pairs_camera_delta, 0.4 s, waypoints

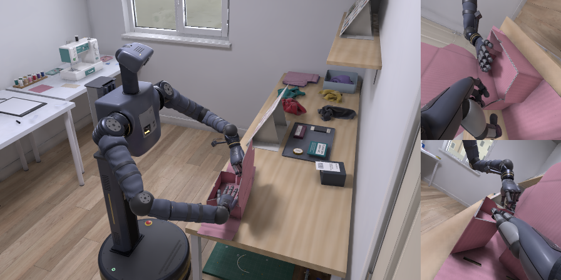R 63 315 1624, 3 53 85, 31 -81 50, 29, tips 55 104 74, 27 144 97, 5 153 102, -17 144 97, -40 123 85. L 156 167 1749, 44 83 33, 15 -43 89, 23, tips 17 -20 107, 17 -74 107, 6 -43 74, -10 -41 61, -21 -39 56. Base. Camera 1085, -1 -87 -50

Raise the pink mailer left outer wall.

R: position x=-5 y=+12 z=+5 rotation rx=+1.1 ry=-0.7 rz=+0.6 grip=+3 thumb thumb_x=+6 thumb_y=-3 thumb_z=+2 index index_x=+0 index_y=+0 index_z=+0 middle middle_x=+0 middle_y=+0 middle_z=+0 ring ring_x=+0 ring_y=+0 ring_z=+0 little little_x=+0 little_y=-1 little_z=+0 | L: position x=+13 y=-64 z=+55 rotation rx=+8.2 ry=+0.1 rz=+8.1 grip=+1 thumb thumb_x=+0 thumb_y=+1 thumb_z=+0 index index_x=+0 index_y=+0 index_z=+0 middle middle_x=+0 middle_y=+0 middle_z=+1 ring ring_x=+0 ring_y=+0 ring_z=+2 little little_x=+0 little_y=+0 little_z=+4 | base forward=+0 left=+0 turn_left=+0.0
